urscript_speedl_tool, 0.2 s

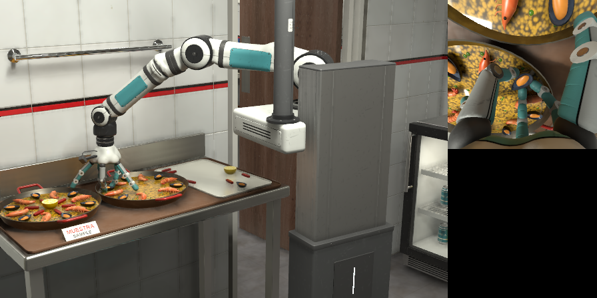R -409 663 1993, -3 100 1, 4 -1 100, 30, tips 0 -22 147, 106 -34 134, 13 19 147, -14 19 146, -109 -36 133. Base. Camera 705, 0 26 97, 100 0 0

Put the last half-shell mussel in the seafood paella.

speedl(in_tool([0.000, 0.000, 0.000, 0.00, 0.00, 0.00]), a=5)
rq_move(197)
set_thumb([0.000, -0.019, 0.001])
set_index([0.000, 0.000, 0.000])
set_middle([0.011, 0.015, 0.001])
set_ring([-0.006, 0.012, 0.000])
set_little([-0.006, -0.003, -0.007])
set_base([0.000, 0.000, 0.00])
